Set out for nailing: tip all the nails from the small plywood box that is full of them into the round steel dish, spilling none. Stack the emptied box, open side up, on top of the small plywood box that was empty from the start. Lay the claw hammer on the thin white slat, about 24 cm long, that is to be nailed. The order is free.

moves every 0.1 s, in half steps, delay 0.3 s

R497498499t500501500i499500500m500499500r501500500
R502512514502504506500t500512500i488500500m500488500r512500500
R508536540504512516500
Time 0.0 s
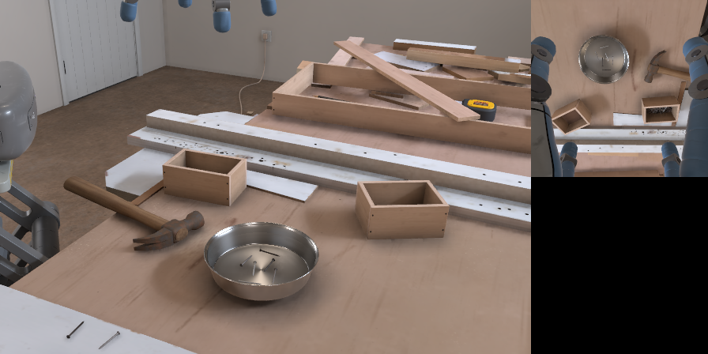C525 R486522394500600499465501594126t500427623i572500623m500572623r428500623e424462423

R513556564505518524500t500510499i490500499m500490499r510500499
R515570578507522527500t500507499i490500499m500490499r510500499
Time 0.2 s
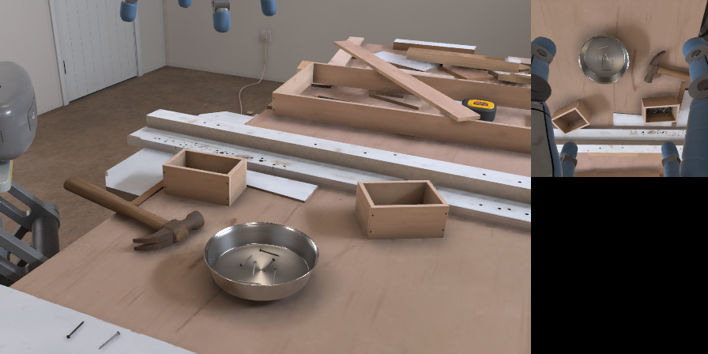C525 R486523395498600500466499594125t500431624i569500624m500569624r431500624e425463424

R513578585505524528500t500506500i496500500m500496500r504500500
R512580588502526527500t500505500i495500500m500495500r505500500
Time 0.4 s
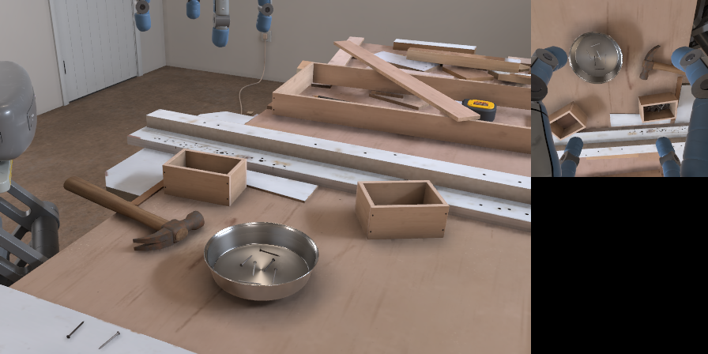C525 R487529402490599502473495596108t500439623i560500624m500560624r440500624e430465425

R510578589500526526500t500499501i491500500m500491500r509500500
R508578589500526526500t500512501i473500498m500473498r527500498
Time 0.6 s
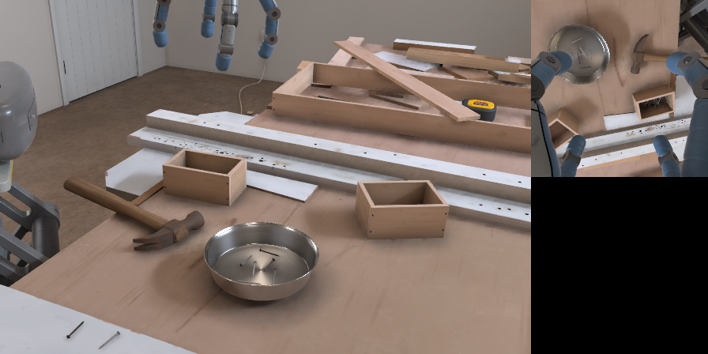C525 R489538412479598506482491598099t500443623i556500623m500556623r444500623e436470427

R506578588499526524500t500502500i501500500m500501500r499500500
R506578588496524523500i507500500m500507500r493500500
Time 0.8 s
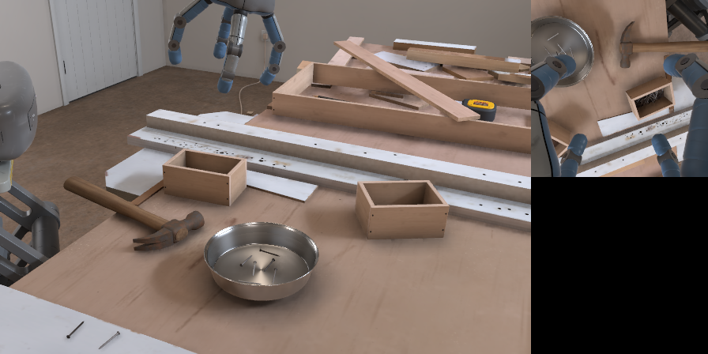C525 R490547422470595508493490599095t500445623i553500623m500553623r447500623e442476430

R503576587496524521500i513500500m500513500r487500500
R501576586496526517500
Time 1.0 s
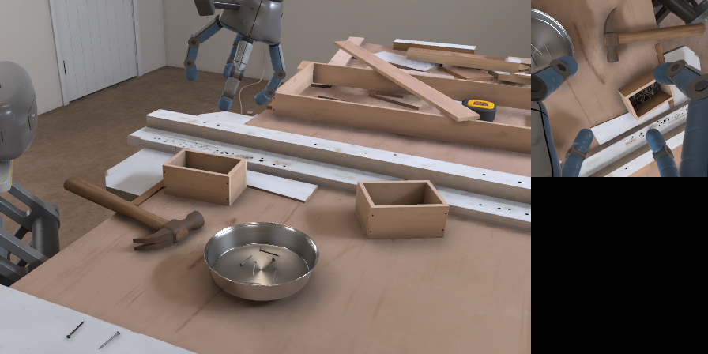C525 R491553429464593510501490599078t500450624i541500623m500541623r459500623e445479431

R499570578495524513500
R499558567496520510500
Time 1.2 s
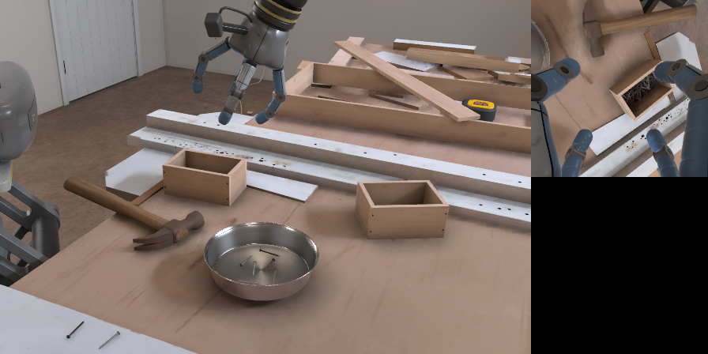C525 R491564441455588512514493599090t500447623i551500623m500551623r449500623e453491437

R498546555497518508500
R497538545499514507500
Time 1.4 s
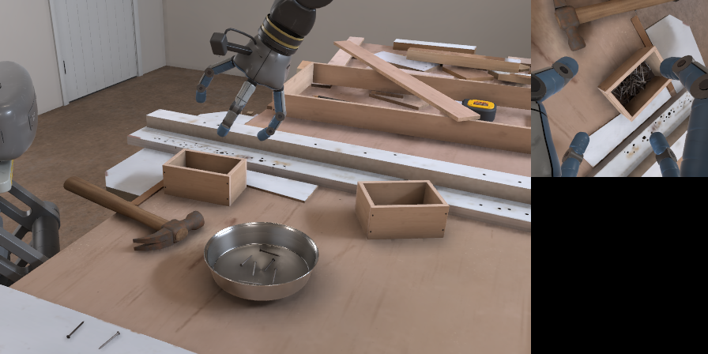C525 R492572450451586515523497597092t500447623i553500623m500553623r447500623e455498441

R497524529500508504500
R498510512500504500500
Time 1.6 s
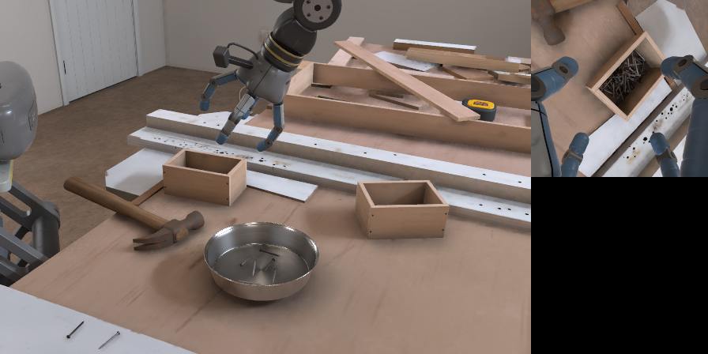C525 R491578457449585517530499595092t500447623i553500623m500553623r447500623e457503444

hold
hold
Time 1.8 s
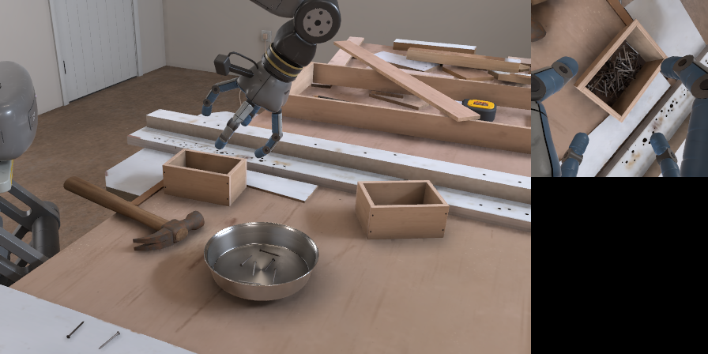C525 R491581461448584518533500594092t500447623i553500623m500553623r447500623e458507445

hold
hold
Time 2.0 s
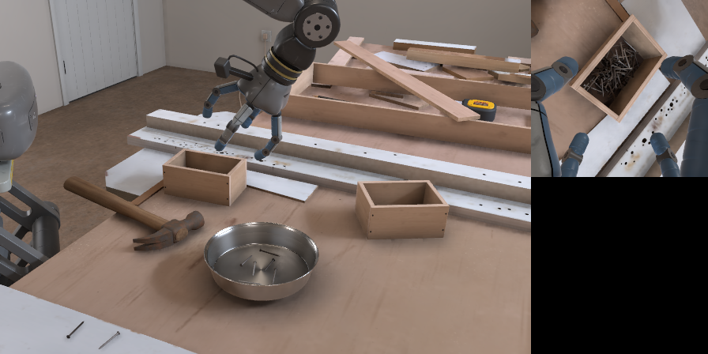C525 R491582461449584518534500594092t500447623i553500623m500553623r447500623e458507445

R499496498
R498494496
hold
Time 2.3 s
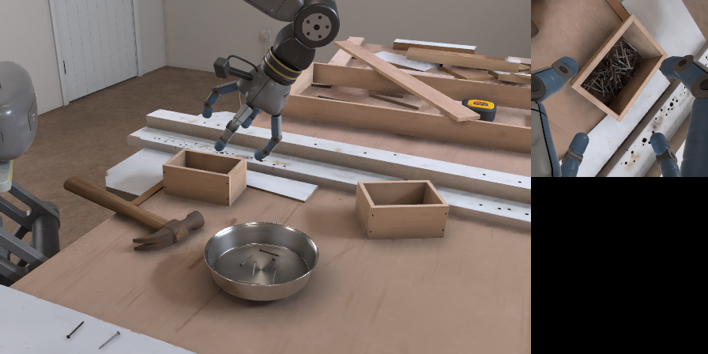C525 R491581461449584518534500594092t500447623i553500623m500553623r447500623e458507445

hold
R497502499
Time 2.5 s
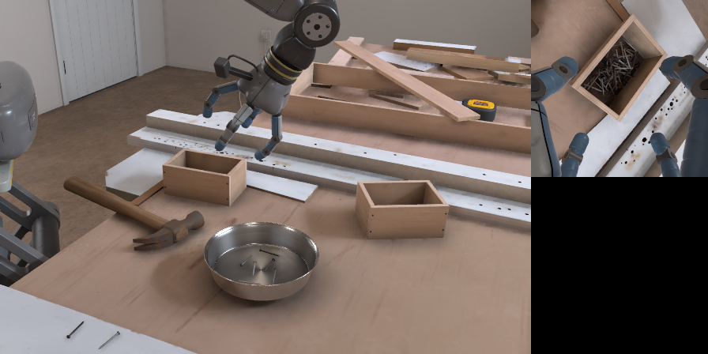C525 R491581461449584518534500594092t500447623i553500623m500553623r447500623e458507445

R494518500
R490534502
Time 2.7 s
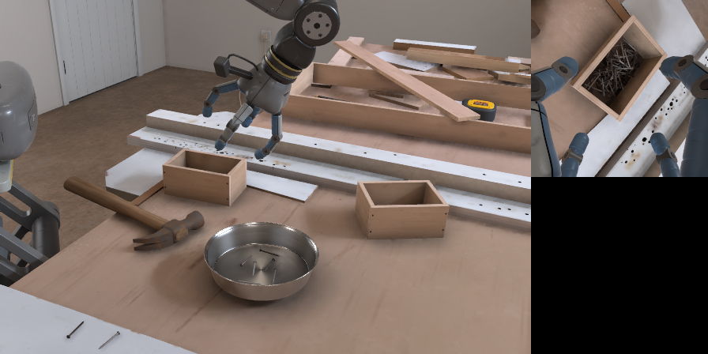C525 R491581461449584518534500594092t500447623i553500623m500553623r447500623e457507445

R489542505
R489542505
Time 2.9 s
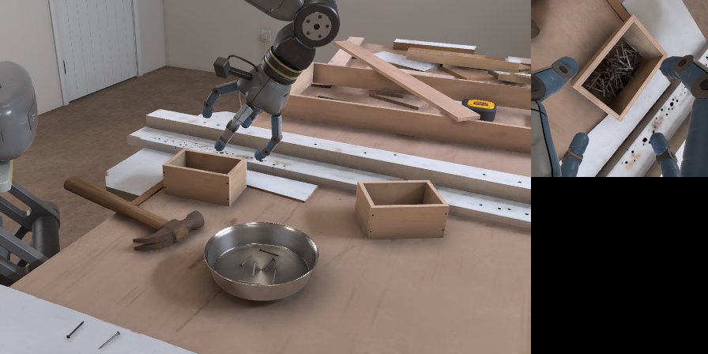C525 R491583461449584518534500594092t500447623i553500623m500553623r447500623e458507445

R490536502
R490530502
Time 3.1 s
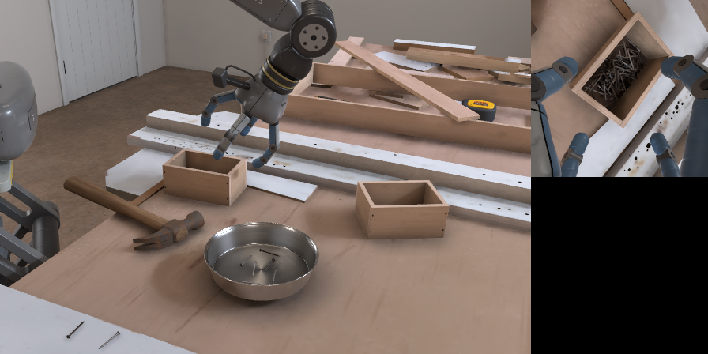C525 R490588461449584518534500594092t500447623i553500623m500553623r447500623e458509446

R492524501
R494518500
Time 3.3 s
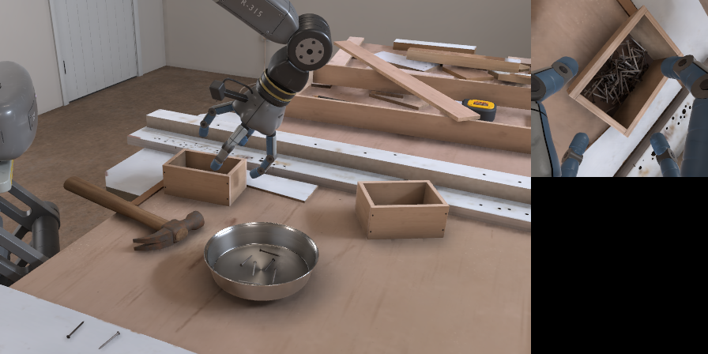C525 R489592462449584518534500594092t500447623i553500623m500553623r447500623e458511446

R494516500
R496512500
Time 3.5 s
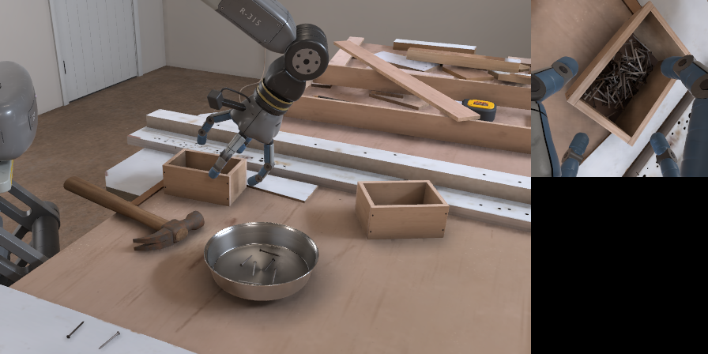C525 R488595462449584518533500594092t500447623i553500623m500553623r447500623e458513446

hold
R497500499
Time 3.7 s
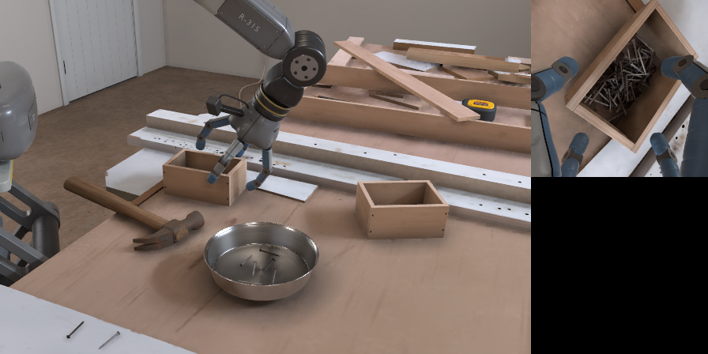C525 R488597462449584518533500594092t500447623i553500623m500553623r447500623e458514446

Rt500507500i494500500m500494500r506500500
Rt500513500i488500500m500488500r512500500
